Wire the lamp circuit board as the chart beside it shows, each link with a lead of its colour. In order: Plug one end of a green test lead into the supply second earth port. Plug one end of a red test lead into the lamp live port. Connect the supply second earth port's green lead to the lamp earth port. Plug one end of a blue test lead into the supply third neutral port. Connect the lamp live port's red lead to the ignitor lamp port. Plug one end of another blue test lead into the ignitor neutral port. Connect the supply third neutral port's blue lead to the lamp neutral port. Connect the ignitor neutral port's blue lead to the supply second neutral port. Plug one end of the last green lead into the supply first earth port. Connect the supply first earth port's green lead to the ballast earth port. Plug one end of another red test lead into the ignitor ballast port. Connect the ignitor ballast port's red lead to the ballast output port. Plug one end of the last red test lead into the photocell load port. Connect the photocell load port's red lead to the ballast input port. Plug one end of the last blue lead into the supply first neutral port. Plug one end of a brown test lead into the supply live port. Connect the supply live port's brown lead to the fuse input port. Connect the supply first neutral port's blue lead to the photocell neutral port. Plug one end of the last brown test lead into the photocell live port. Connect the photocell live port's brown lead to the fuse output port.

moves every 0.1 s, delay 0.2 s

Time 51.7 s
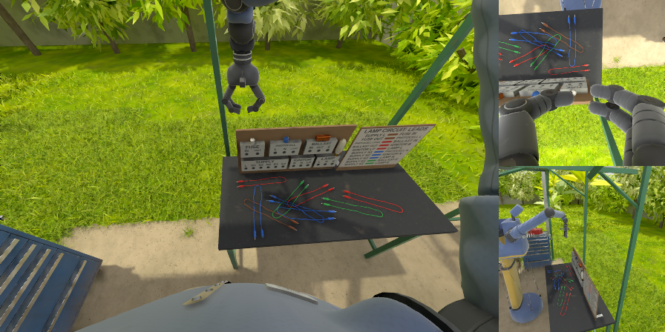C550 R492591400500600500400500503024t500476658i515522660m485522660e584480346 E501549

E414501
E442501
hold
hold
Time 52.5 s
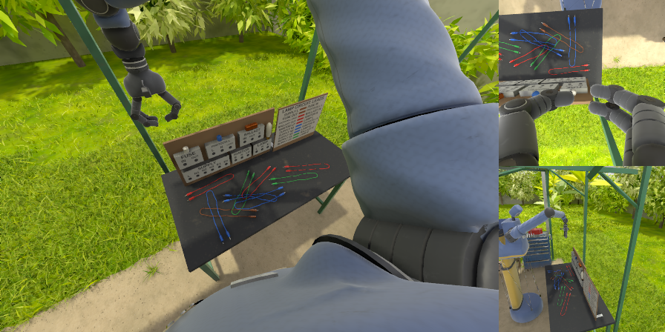C550 R422591381500600500408500462024t500476658i515522660m485522660e528480370 E477549

hold
R500499498
R503500499
R508501501
R513503502
R518504503
R522506504501499499500
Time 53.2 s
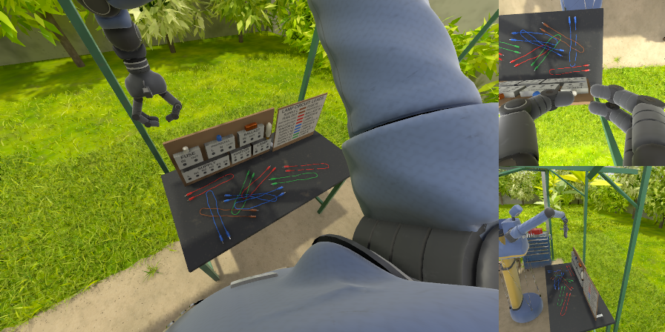C550 R425592382500600500408500462024t500476658i515522660m485522660e532480371 E477549

R526507504
R530508504
R533510504500499499500
R537512504
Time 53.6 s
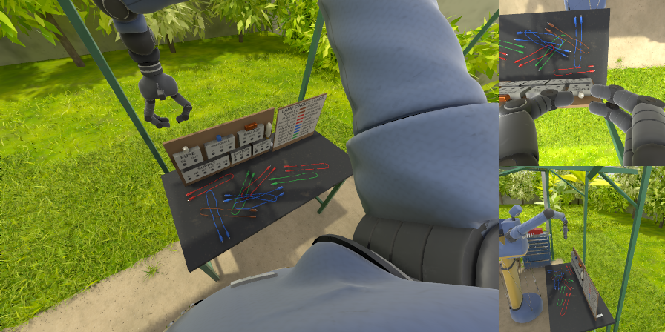C550 R434595384501600501408501461024t500476658i515522660m485522660e541482373 E477549

R539512502500499499500
R541513500501499499500
R543514499501498499500
R543515497
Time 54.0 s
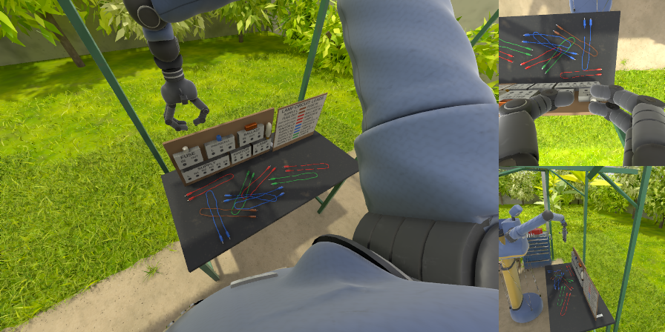C550 R450600385501600501409502459024t500476658i515522660m485522660e555485376 E477549

R544515495499498500500
R544516494
R543515492500498499500
R542515490500498499500
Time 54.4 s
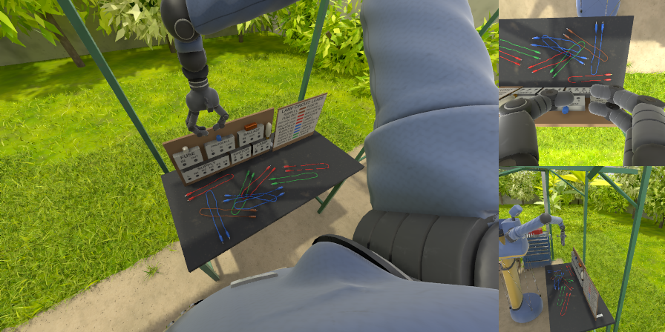C550 R469607384501600501410502457024t500476658i515522660m485522660e573491377 E477549

R539514488
R537514487499498500500
R536514486
R534513486500498500500
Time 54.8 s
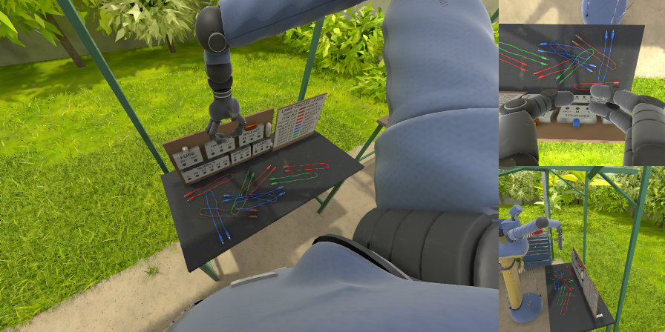C550 R486614381501600501411502455024t500476658i515522660m485522660e589496376 E477549

R529511486500498500500
R526510486
R522509486499499500500
R519508488499499500500
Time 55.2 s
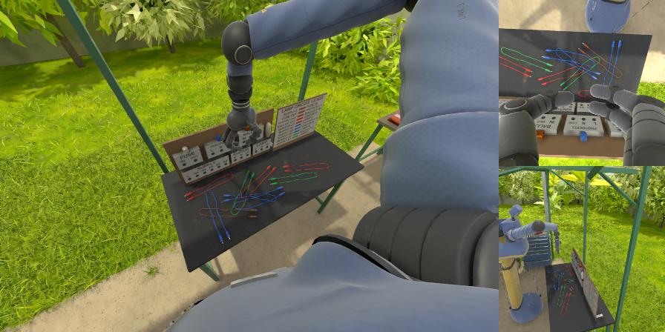C550 R499620375500600501412501452024t500476658i515522660m485522660e602501374 E477549

R516506489500499500500
R512504491500499500500
R509502492
R505501495
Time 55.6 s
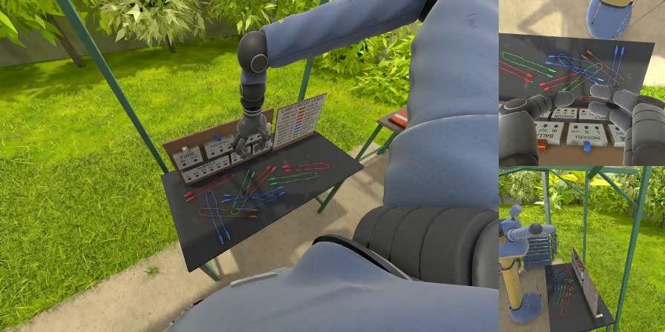C550 R507623371500600500413500451024t500476658i515522660m485522660e609505372 E477549

hold
hold
hold
hold
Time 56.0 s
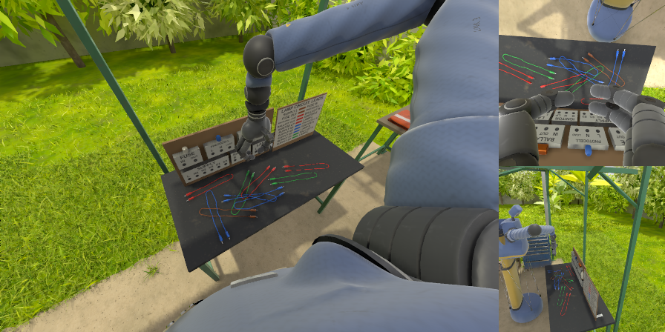C550 R509624370500600500413500451024t500476658i515522660m485522660e610506371 E477549

R500505501500501500500
R500513506500503500500
R500524513500506501500e503517505
R499534519499509501500e503523507
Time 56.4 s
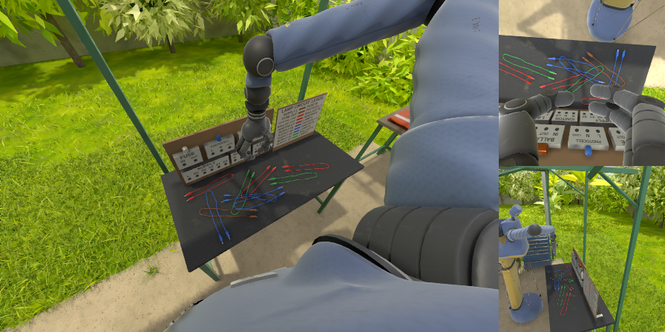C550 R509626371500600500413500452024t500476658i515522660m485522660e610508372 E477549

R499544524500512502500e501531509
R500551528500514502500e500536510
R500554530500515502500e500537510
R500555530500515502500e499536509
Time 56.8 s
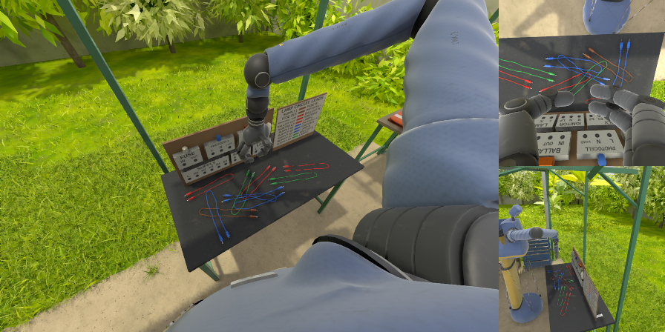C550 R509642380499600499407498464024t500476658i515522660m485522660e609518376 E477549

R500556531501515502500e497536509
R499555531501514503500e497536508
R499555531501515503500e497536507
R500556531502515503500e496537506
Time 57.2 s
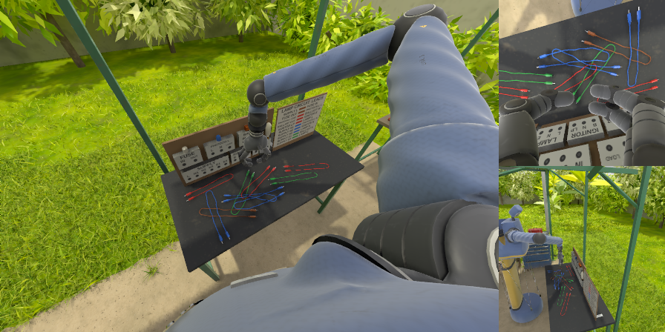C550 R509665393496600498401496485024t500476658i515522660m485522660e607532380 E477549

R500555531502515503500e493537506
R499556532502515503500e491539506
R499554531501515502500
R499551528501514502500
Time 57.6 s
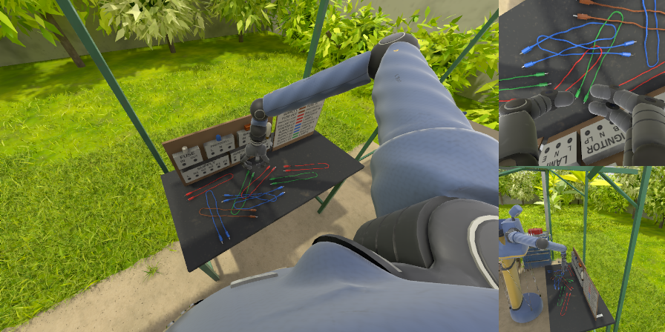C550 R510689406493600499400493506024t500476658i515522660m485522660e602547383 E477549

R498542525502512502500e497542500
R500537520502510502500e500541498
R500528515502508502500e497530499
R499520511502506502500e496517500
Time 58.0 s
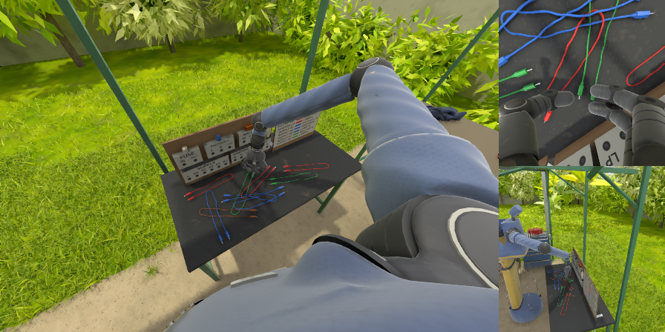C550 R510710418492600501403492525024t500476658i515522660m485522660e599563384 E477549

R499512507502504501500e497510500
R499506504
R499502501
hold
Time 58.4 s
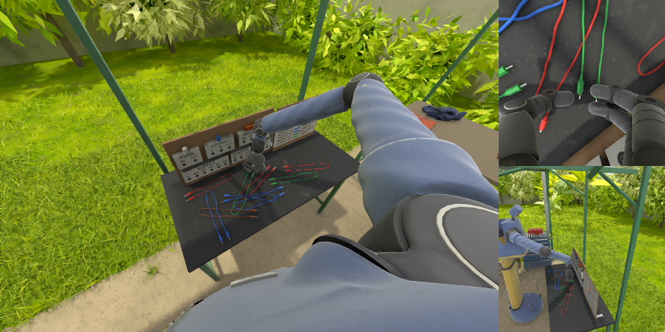C550 R510718423490599503406490532024t500476658i515522660m485522660e598567384 E477549

hold
hold
hold
R498502496500501500500
R496507493500502500500
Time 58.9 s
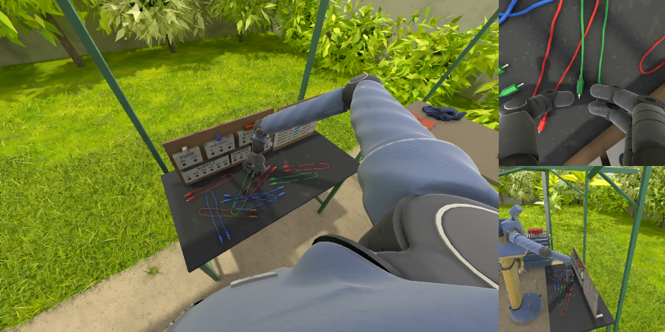C550 R510719423490599504406490532024t500476658i515522660m485522660e598568385 E477549

R495512490500502500500
R495514490500502500500
R497514492
R499513495
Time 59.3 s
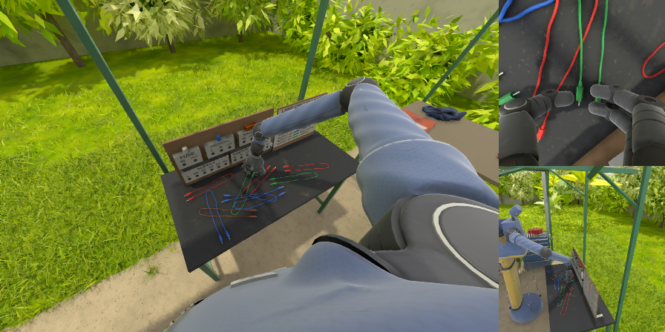C550 R508723420490599503407490534024t500476658i515522660m485522660e596571385 E477549

R500511498
R499509499
hold
R499503498m500502502
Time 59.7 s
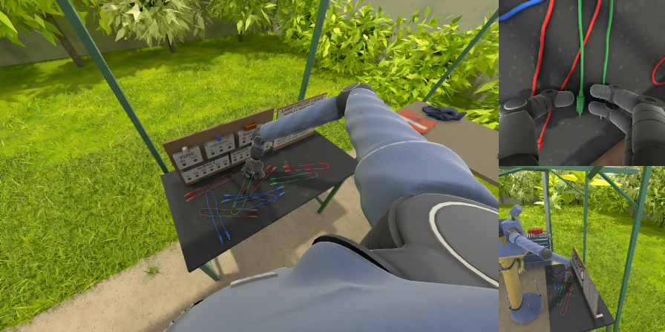C550 R508728419490599504407490535024t500476658i515522660m485521658e595575385 E477549

hold
Rt500500501m500502503
Rt500504501i500496500m500498502
R499500498t500505501m500497502
R500498498i500496500m500497501
R499497499t500504500i500496501m500496501
